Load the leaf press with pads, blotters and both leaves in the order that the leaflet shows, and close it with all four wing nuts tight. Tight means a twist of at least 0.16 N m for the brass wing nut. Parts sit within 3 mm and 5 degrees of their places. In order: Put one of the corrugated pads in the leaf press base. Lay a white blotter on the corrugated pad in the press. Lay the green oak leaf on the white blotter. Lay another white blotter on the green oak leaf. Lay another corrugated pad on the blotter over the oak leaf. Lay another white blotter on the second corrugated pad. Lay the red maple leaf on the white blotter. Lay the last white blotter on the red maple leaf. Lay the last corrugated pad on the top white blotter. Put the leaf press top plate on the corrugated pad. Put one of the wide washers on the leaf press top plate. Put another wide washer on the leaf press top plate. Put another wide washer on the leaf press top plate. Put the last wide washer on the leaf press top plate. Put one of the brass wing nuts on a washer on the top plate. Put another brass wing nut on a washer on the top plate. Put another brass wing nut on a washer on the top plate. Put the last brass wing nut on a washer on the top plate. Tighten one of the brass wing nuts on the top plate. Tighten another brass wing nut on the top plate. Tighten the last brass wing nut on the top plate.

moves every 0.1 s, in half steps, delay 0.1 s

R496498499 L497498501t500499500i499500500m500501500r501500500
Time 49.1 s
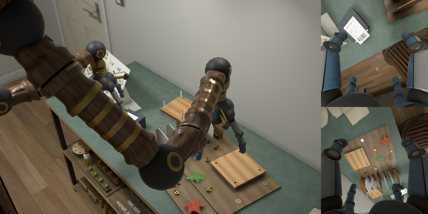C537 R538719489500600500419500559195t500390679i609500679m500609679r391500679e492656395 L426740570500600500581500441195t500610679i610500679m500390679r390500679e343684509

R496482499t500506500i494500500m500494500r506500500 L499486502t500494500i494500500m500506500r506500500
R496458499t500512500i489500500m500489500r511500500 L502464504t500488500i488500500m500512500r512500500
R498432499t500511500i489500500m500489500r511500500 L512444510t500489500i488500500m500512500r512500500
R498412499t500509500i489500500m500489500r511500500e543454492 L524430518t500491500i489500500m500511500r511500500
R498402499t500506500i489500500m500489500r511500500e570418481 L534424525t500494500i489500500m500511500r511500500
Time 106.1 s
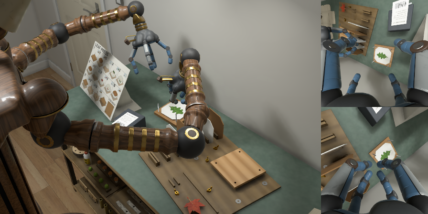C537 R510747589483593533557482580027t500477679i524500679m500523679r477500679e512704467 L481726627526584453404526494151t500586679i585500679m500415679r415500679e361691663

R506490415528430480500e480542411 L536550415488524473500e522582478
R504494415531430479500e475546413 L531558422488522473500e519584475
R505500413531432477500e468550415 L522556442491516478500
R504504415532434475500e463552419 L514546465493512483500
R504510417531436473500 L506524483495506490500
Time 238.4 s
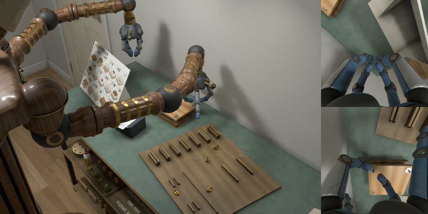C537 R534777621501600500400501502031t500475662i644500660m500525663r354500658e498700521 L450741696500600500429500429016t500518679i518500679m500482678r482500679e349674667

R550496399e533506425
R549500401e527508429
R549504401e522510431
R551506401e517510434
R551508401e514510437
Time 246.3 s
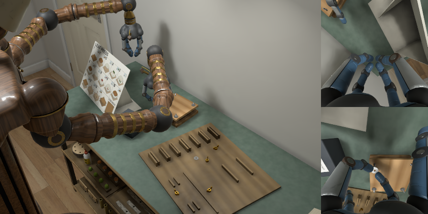C537 R483778629500600500600500499015t500482663i642500662m499517663r365500666e487726526 L451741696500600500429500429016t500518679i518500679m500482678r482500679e349674667

hold
hold
hold
hold
R499498497
hold
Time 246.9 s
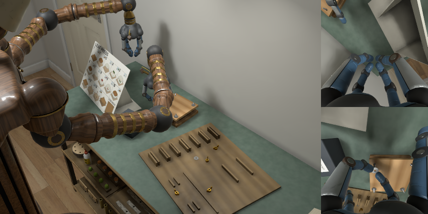C537 R483778629500600500600500499015t500483663i642500662m500517664r365500666e487726526 L450741696500600500429500429016t500518679i518500679m500482678r482500679e349674667

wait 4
R501498496
hold
R499498496
R499498496
hold
R499500497
R497506497
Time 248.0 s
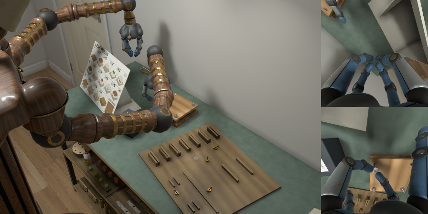C537 R483778629500600500600500499015t500483663i642500662m500517664r365500666e487726525 L450741696500600500429500429016t500518679i518500679m500482678r482500679e349674667

R498510495
R498510495t500501499m501496497
R498510495
R499510497
R499508497
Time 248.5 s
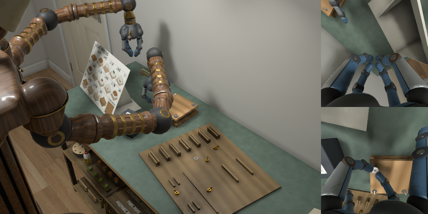C537 R483781628500600500600500499015t500483663i642500662m500517663r365500666e486727525 L450741696500600500429500429016t500518679i518500679m500482678r482500679e349674667

R499506497
R499504497
R501504496
R499506496m500498499
R499504497
